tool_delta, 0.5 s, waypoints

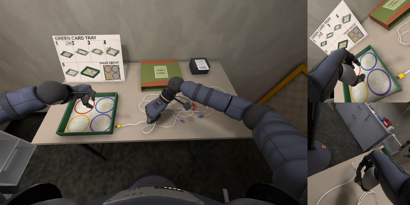R 1 582 299, -9 99 -5, -82 -11 -56, 0, tips 17 39 107, 19 52 108, 6 45 64, -10 43 57, -22 41 52. L -293 488 351, 0 100 0, 3 0 -100, 16, tips 15 -25 124, 15 -68 125, 6 -44 75, -10 -40 66, -22 -39 60. Base. Head 0 54. Camera 1465, 0 81 58, 100 0 0

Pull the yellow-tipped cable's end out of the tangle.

R537443554511502477501t501505497i501496498m500500500r500500500l501499500 L500500500500500500501t500500500i500499500m500500499l500500500 B500500500
